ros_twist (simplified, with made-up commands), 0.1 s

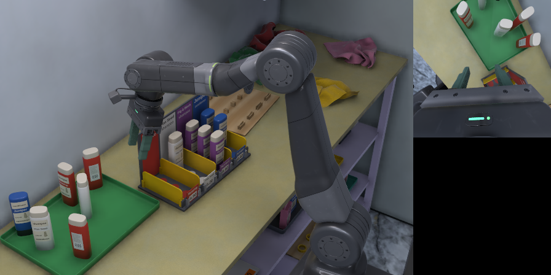R 597 64 250, 13 22 -97, 87 -48 0, 58. Base. Camera -276 1054 1212, 45 -68 -58, -83 -56 0

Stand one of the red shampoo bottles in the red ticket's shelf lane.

twist: {linear: {x: 0.046, y: 0.202, z: -0.017}, angular: {x: 0.01, y: 0.00, z: 0.79}}
gripper: {position: 0.058}
cmd_vel: {linear: {x: 0.000, y: 0.000}, angular: {z: 0.00}}
